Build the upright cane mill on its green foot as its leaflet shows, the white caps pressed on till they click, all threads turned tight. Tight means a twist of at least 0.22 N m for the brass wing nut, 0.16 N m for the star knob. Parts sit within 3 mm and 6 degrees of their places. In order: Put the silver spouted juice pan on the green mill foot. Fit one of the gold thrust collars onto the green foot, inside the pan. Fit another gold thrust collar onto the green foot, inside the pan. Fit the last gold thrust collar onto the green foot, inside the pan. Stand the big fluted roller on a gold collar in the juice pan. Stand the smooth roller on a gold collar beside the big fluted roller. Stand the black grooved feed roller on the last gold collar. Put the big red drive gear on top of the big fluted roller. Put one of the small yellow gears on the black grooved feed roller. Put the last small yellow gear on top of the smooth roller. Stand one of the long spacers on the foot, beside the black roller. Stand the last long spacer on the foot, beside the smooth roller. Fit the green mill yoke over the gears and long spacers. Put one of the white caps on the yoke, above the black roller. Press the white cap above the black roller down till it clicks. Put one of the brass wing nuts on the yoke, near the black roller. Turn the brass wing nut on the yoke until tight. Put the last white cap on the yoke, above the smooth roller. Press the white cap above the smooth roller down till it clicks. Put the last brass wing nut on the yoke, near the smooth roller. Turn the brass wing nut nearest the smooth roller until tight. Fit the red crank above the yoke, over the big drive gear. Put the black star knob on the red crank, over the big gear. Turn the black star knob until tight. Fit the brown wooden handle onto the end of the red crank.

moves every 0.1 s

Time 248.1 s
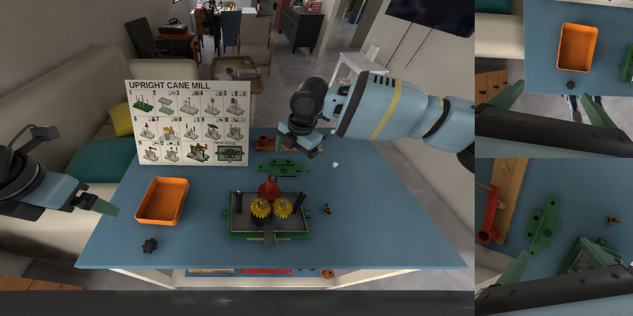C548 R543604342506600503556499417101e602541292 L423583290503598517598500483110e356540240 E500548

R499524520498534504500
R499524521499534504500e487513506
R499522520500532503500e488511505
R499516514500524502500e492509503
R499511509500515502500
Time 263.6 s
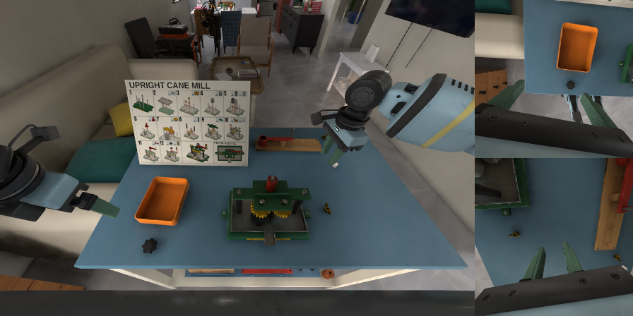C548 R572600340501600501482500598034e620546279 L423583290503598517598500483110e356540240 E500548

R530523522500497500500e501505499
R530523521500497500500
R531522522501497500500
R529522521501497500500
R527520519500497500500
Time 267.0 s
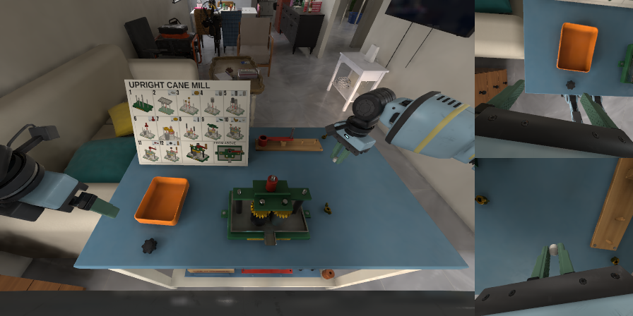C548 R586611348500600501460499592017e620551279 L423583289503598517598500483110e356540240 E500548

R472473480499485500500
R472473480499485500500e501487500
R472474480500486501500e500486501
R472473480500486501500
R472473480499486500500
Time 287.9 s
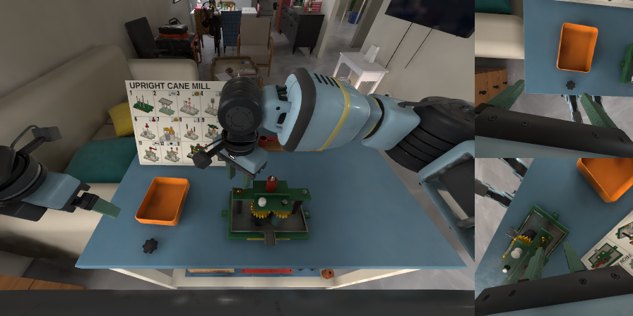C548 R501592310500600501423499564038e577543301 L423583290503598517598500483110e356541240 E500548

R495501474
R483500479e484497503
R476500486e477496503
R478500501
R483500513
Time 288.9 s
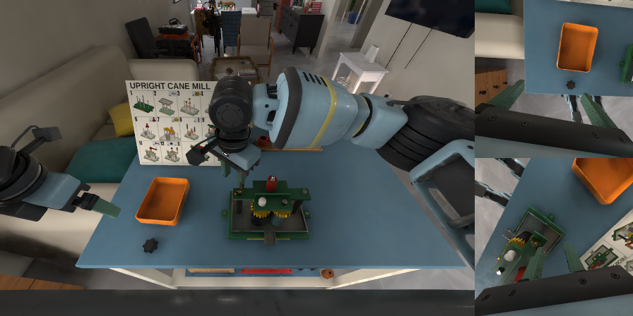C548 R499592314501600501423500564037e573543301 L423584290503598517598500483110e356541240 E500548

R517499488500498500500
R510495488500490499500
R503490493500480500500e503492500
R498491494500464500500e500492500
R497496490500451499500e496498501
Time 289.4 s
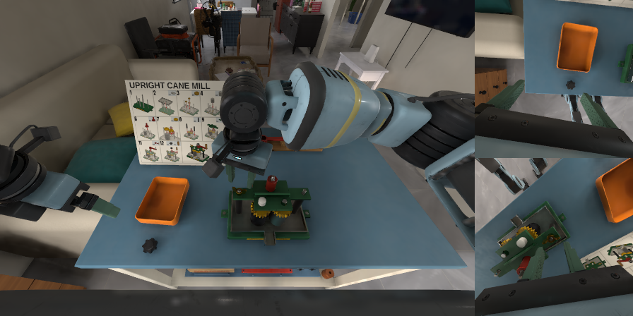C548 R502589309501600502404500528038e578541301 L423583290503598517598500483110e356541240 E500548

R497499488500446499500e496501501
R497502488500445500500e499502500
R498502493500446500500e499501500
R500505498500450499500e499504500
R500510500500460500500e500506500
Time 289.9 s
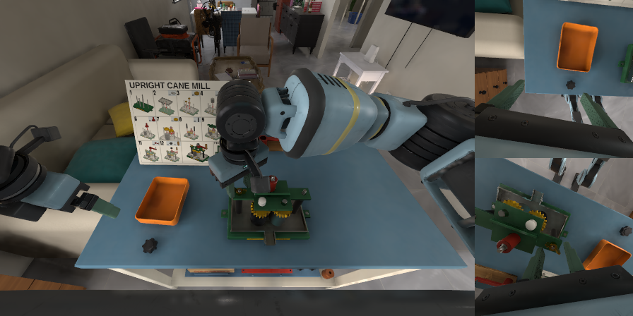C548 R501590305501600501423502436038e577542301 L423583290503598517598500483110e356541240 E500548

R500511501500472500500
R500512500500486500500
R500508500500496500462
hold
hold
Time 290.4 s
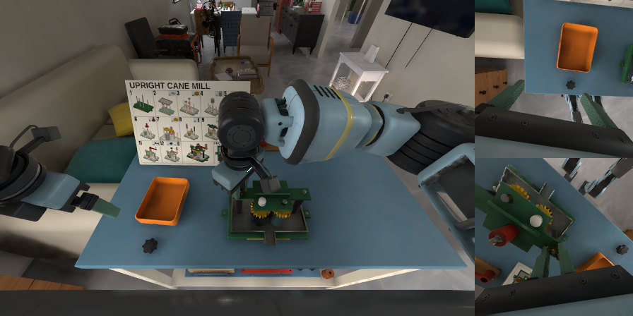C548 R501595305501600502436502423016e578545301 L423583290503598517598500483110e356540240 E500548

R499500499
hold
hold
R498500498500515500500
R498500498500530501500
R498500498500535501500
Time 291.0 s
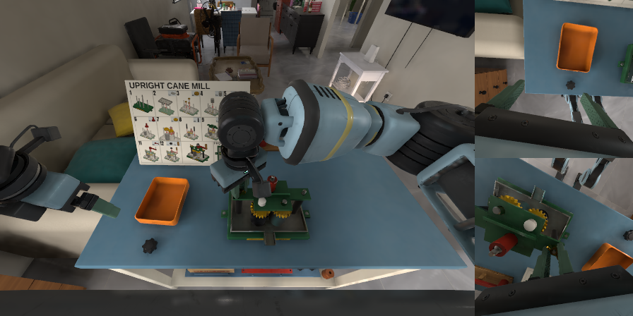C548 R501595305501600502417502444015e577545301 L423583290503598517598500483110e356540240 E500548

R498500498500536501500
R498500498499537501500
R498500498499537501500e500499500
R499500498500536501500
R499500498500536501500
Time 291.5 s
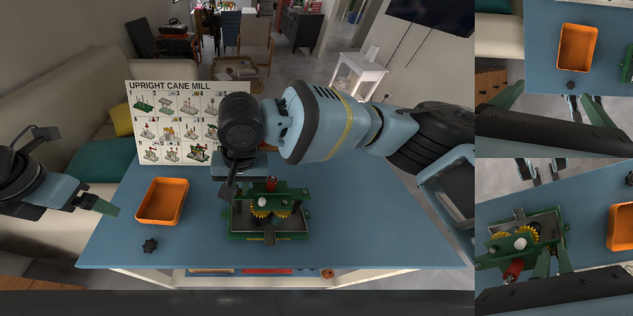C548 R501595305501600502400501507015e577545301 L423583290503598517598500483110e356540240 E500548

R499500498500536501500
R499500498499536501500
R499500498499537501500
R499500498500535501500
R499500498500527500500e501498500
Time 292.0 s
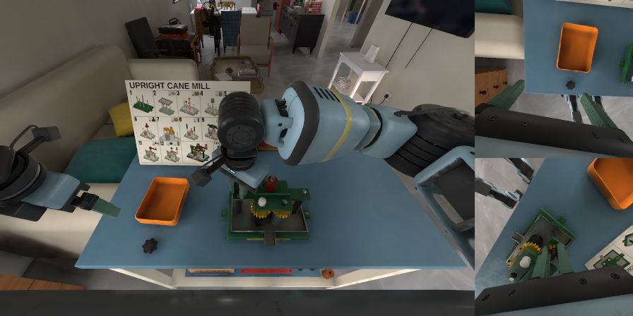C548 R501595305501600502424500565015e577546301 L423583290503598517598500483110e356540240 E500548

R500500500500495500500
hold
hold
hold
hold
R500500500500516500500
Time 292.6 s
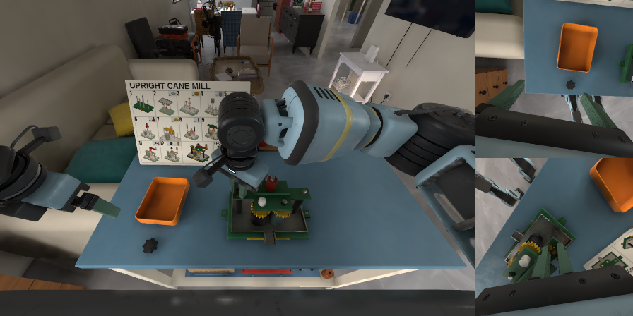C548 R501595305501600502420500560015e577546301 L423583290503598517598500483110e356541240 E500548

R500500500500530500500
R500500500500524500500
hold
hold
hold
R500500499500502500510
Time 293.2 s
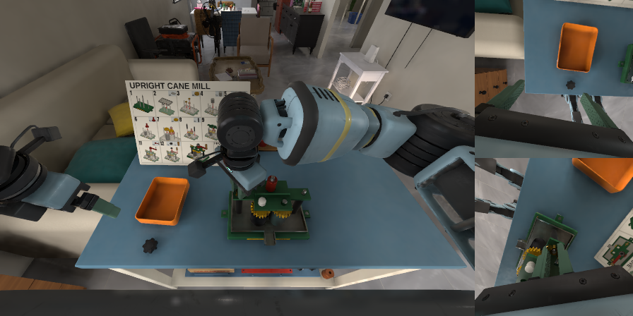C548 R501595305501600502438499579015e577546301 L423583290503598517598500483110e356541240 E500548

R500500499500502500509
hold
hold
hold
hold
R500494500
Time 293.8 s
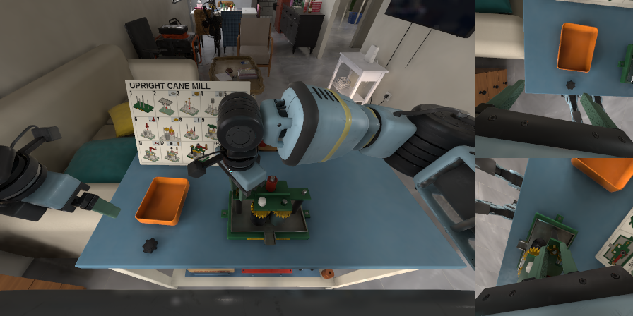C548 R501595305501600502439499580024e577546301 L423583290503598517598500483110e356541240 E500548

R500487500
R500476500
R501468500
R500464500e498477500
R500466500e500468498
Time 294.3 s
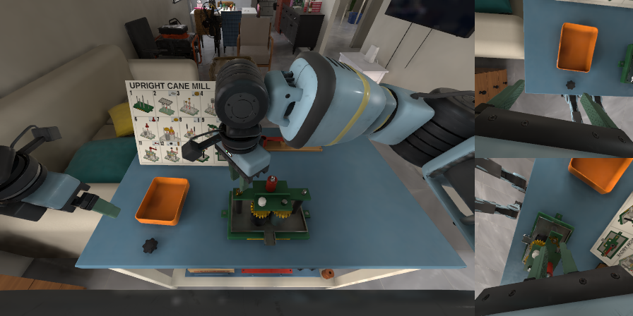C548 R501581305501600502440499580024e577538301 L423583290503598517598500483110e356540240 E500548

R500473500e501472497
R500483500
R500493500
R500498500
hold
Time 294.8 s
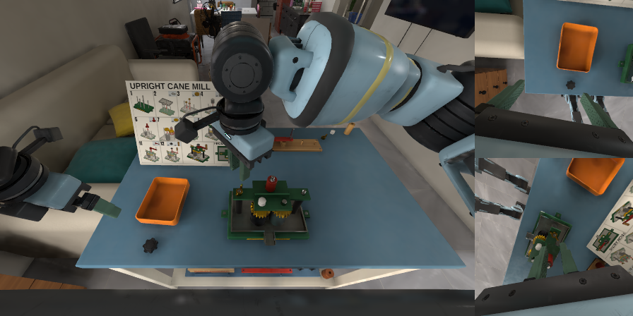C548 R501573305501600502440499580024e576531300 L423584290503598517598500483110e356541241 E500548

hold
hold
B502497500
B505492500
B509485500
B512479500
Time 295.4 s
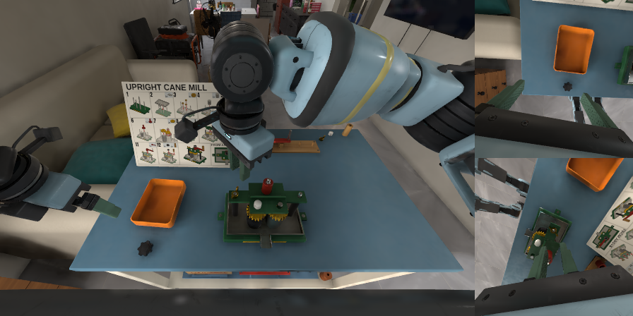C548 R501573306502600502440499580024e576531300 L423584290503598517598500482110e355541240 E500548

B515475501
B518471501
B520468500
B521466500
B521465501
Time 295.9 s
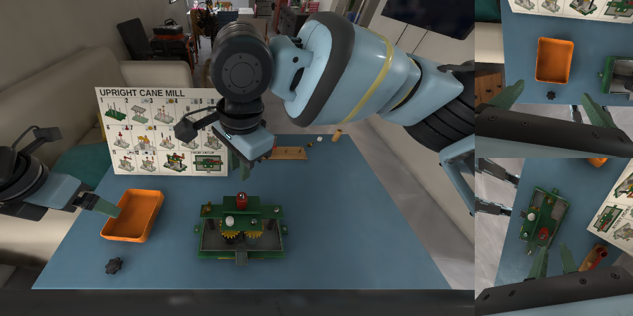C548 R501573305501600502440499580024e574531299 L423584290503598517598500483110e354541239 E500548

B521464501
B521466500
B520468500
B518471501
R499500500500499500500 B515475501
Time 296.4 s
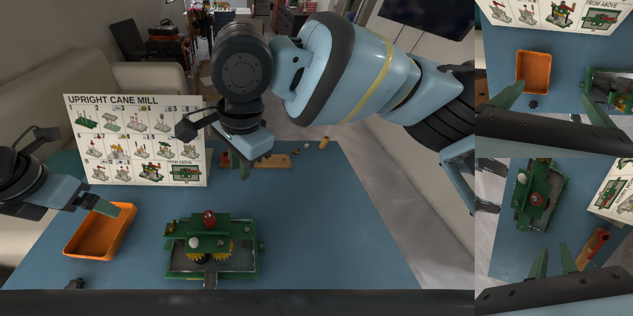C548 R501573305501600502439499580024e575531299 L422584290503598517598500483110e354541239 E500548

B512480500
R499499499500500500500 B509485500
B505491500
hold
hold
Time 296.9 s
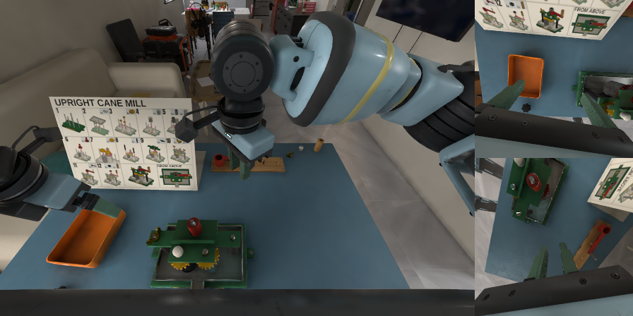C548 R501573306501600502439499579024e576531300 L422584290503598517598500483110e356541240 E500548

hold
hold
hold
R505503505500503501500
R509506510499507501503
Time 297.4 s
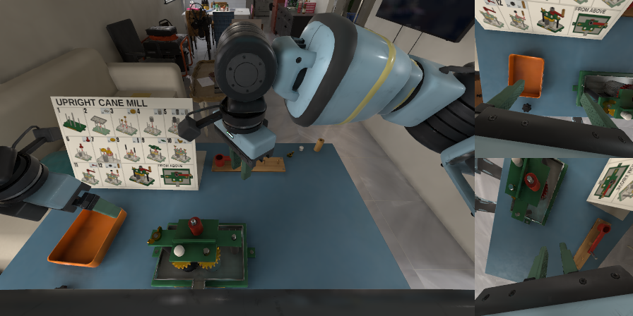C548 R502574307501600502442499581024e578532300 L423584290503598517598500483110e356541241 E500548

R517512518498513502500
R523516526498518502500
R528518530499520503500
R528519531499521503503
R528519531499521503500
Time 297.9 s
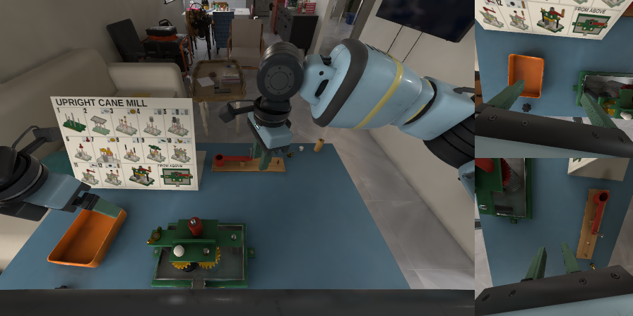C548 R516583321496600499473500596030e589538298 L423584290503598517598500483110e356541241 E500548

R528519531499521503500
R528518531500521503500e520509492
R527519531500521504504e518508492
R528519532500522504500
R528519532500521503500
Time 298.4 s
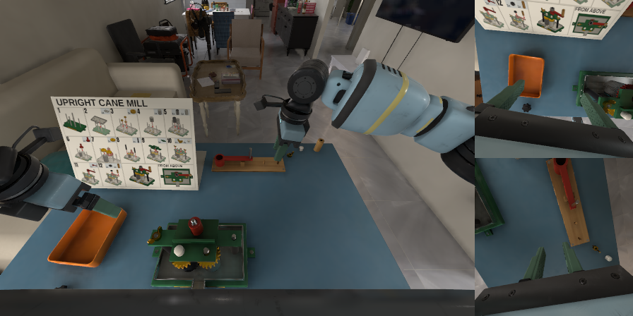C548 R531594339489599501513500599034e600544294 L423584290503598517598500483110e356541241 E500548

R528518532501521503500
R527518531501521503500
R528518531501521503500
R528519532502521503500
R528519533502521503500
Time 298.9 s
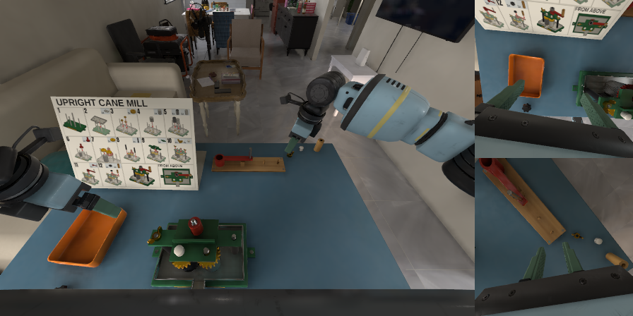C548 R546604356485598509551500586034e603550291 L423584290503598517598500483110e356541241 E500548

R528519533502521503500e500506499
R529518533502522503500
R529518532503521503500
R527518531503520502500
R526517529503519502500
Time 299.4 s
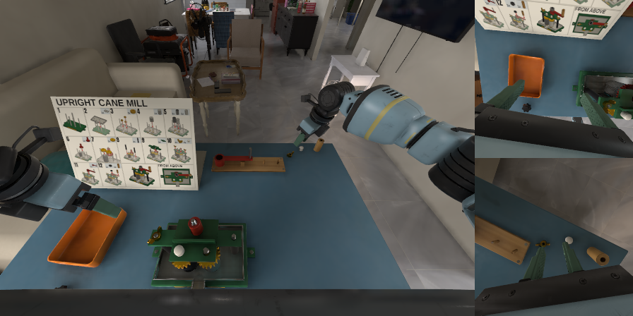C548 R562614373486597519580500560034e601555292 L423584290503598517598500483110e356541241 E500548

R520513522502515501500
R513508514501510500500
R506503507501504500500
R501501502501501500500
hold
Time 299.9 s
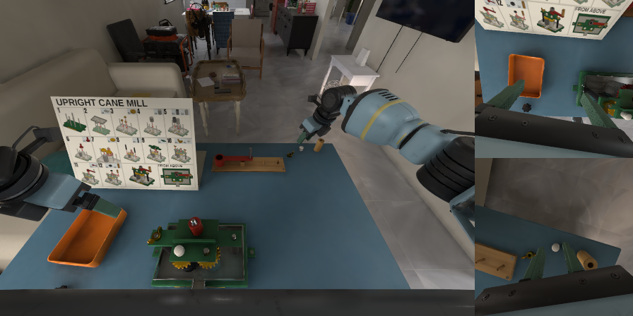C548 R567617379487597522587500549034e598557293 L423584290503598517598500483110e356541241 E500548

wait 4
R499500500
hold
hold
hold
R500505500
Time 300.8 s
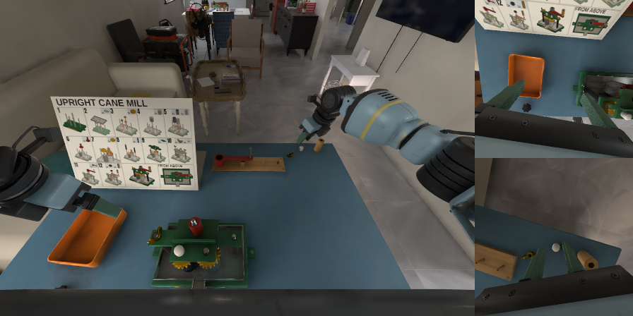C548 R567617379487597523587500549034e598557293 L423584290503598517598500483110e356541241 E500548

R500511499
R501518499
R501520500
R500517500
R500511500
